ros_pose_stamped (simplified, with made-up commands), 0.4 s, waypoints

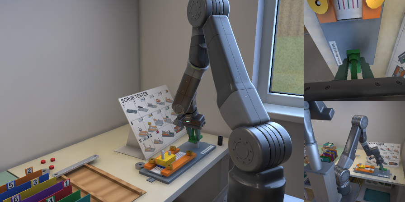R 418 -317 66, 0 -38 -93, 100 -1 0, 28. Base. Camera -115 690 508, 59 -77 -24, -80 -61 -1
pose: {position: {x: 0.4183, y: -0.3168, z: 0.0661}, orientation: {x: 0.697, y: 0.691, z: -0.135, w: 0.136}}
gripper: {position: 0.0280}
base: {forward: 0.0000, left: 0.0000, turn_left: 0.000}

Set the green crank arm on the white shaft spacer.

pose: {position: {x: 0.4178, y: -0.3167, z: 0.0480}, orientation: {x: 0.697, y: 0.691, z: -0.135, w: 0.135}}
gripper: {position: 0.0011}
base: {forward: 0.0001, left: 0.0001, turn_left: 0.000}
